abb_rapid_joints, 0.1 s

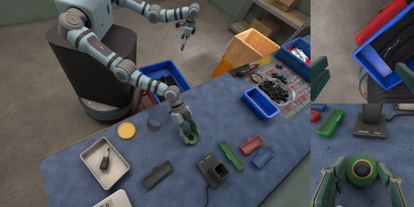R joints 64 14 31 -20 -50 34, 688 -442 28, 63 -47 -62, -60 -80 0, 60. L joints 69 0 46 0 -115 0, 552 212 43, 0 0 -100, 0 -100 0, 120. Torso joints 107. Camera 494 -743 704, -2 53 -85, 96 23 13
T_ROB_R: MoveAbsJ [64.1,13.7,30.9,-20.2,-49.6,34.1], vmax, fine, tool0;
T_ROB_R: g_MoveTo 59.8;
T_ROB_L: MoveAbsJ [69.4,0.0,45.6,0.0,-115.1,0.0], vmax, fine, tool0;
T_ROB_L: g_MoveTo 120.0;
Set_torso [106.5];

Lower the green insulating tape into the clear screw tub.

T_ROB_R: MoveAbsJ [64.2,13.6,30.6,-20.3,-49.5,34.1], vmax, fine, tool0;
T_ROB_R: g_MoveTo 47.6;
T_ROB_L: MoveAbsJ [69.5,0.0,45.7,0.0,-115.2,0.0], vmax, fine, tool0;
Set_torso [110.7];
